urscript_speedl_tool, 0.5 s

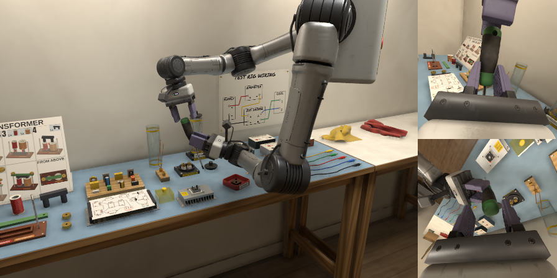R -88 283 1079, 23 97 -3, -95 23 20, 52. L -58 366 1076, -93 -31 20, 21 -1 98, 27. Base. Camera 1398, -1 32 95, 100 2 0

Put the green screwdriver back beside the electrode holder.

speedl(in_tool([-0.034, 0.158, -0.076, -0.95, -0.08, -0.13]), a=5) # right
rq_move(114) # right
speedl(in_tool([-0.140, 0.008, 0.059, 0.26, -0.96, -0.18]), a=5) # left
rq_move(255) # left
set_base([0.000, 0.000, 0.000])
